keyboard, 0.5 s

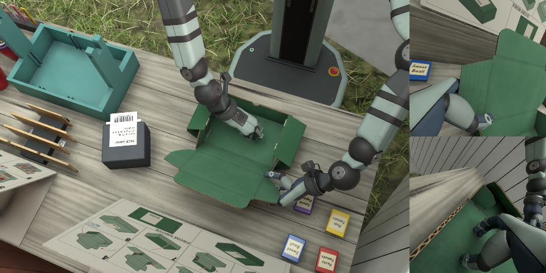R 7 1096 443, 2 100 -1, 87 -2 -48, 45, tips 13 10 104, 20 68 105, 5 68 105, -8 33 56. L 46 1038 273, -76 37 53, 36 -44 82, 31, tips 13 -18 104, 20 -61 105, 5 -61 105, -8 -34 56. Base. Camera 1111, -10 93 36, 99 10 0

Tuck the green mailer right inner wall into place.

R> s1 x15 L> d4 r10 w14 k5 j2 x13 thumb 0 -4 0 index 0 6 0 middle 0 6 0
